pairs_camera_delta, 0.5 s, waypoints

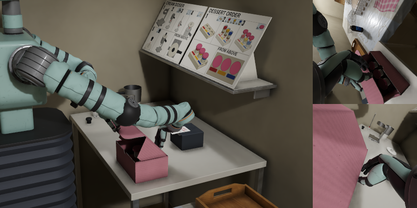R 9 172 1592, -29 94 18, -27 -26 93, 16, tips 12 25 104, 18 54 105, 4 54 105. L -163 88 1492, 30 68 67, -59 -41 69, 16, tips 13 -25 104, 18 -54 106, 4 -53 105. Base. Camera 765, 1 -94 -33

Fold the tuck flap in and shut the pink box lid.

R: position x=+0 y=+0 z=+0 rotation rx=+0.3 ry=+0.0 rz=+0.1 grip=-1 thumb thumb_x=+1 thumb_y=+0 thumb_z=+0 index index_x=+0 index_y=+0 index_z=+1 | L: position x=+13 y=+33 z=+19 rotation rx=+7.3 ry=+5.1 rz=-15.0 grip=+2 thumb thumb_x=+0 thumb_y=+0 thumb_z=+0 index index_x=+0 index_y=-3 index_z=+0 middle middle_x=+0 middle_y=-2 middle_z=+1 | base forward=+0 left=+0 turn_left=+0.0
